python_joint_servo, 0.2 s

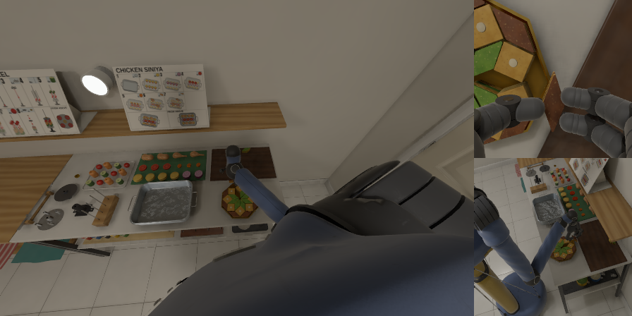R joints 1 15 -15 112 39 -113 -16, 590 -273 70, 0 0 -100, 99 -10 0, 16, tips 0 -20 158, 15 17 160, -15 18 160. Torso joints 930. Base. Head -29 52. Camera 121 -42 949, 54 -30 -79, -48 -88 0
arm.servo_j([0.012, 0.264, -0.259, 1.954, 0.683, -1.977, -0.273])
arm.gripper.move(0.016)
arm.move_thumb(0.000, -0.020, 0.158)
arm.move_index(0.015, 0.017, 0.160)
arm.move_middle(-0.015, 0.018, 0.160)
torso.move(0.930)
base.move(0.000, 0.000, 0.000)
head.move(-0.500, 0.900)

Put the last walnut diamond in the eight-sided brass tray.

arm.servo_j([-0.014, 0.270, -0.278, 1.987, 0.682, -1.981, -0.246])
arm.gripper.move(0.001)
arm.move_thumb(0.000, -0.016, 0.156)
arm.move_index(0.015, 0.014, 0.159)
arm.move_middle(-0.015, 0.016, 0.158)
head.move(-0.498, 0.900)
